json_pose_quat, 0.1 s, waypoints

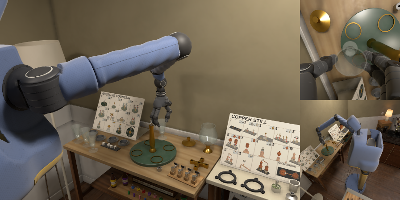R 860 -361 182, -1 1 -100, -87 48 1, 58, tips 0 -41 176, 15 39 178, -15 40 178. Base. Camera -539 -864 891, 87 36 -35, 36 -93 -6
{"arm": {"position": [0.860, -0.361, 0.182], "rotation": [0.003, 0.507, -0.862, -0.005], "gripper": 0.058, "thumb": [0.000, -0.041, 0.176], "index": [0.015, 0.039, 0.178], "middle": [-0.015, 0.040, 0.178]}, "base": [0.000, 0.000, 0.000]}

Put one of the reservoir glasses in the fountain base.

{"arm": {"position": [0.850, -0.389, 0.180], "rotation": [0.004, 0.517, -0.856, -0.002], "gripper": 0.044, "thumb": [0.000, -0.029, 0.174], "index": [0.015, 0.029, 0.176], "middle": [-0.015, 0.030, 0.176]}}
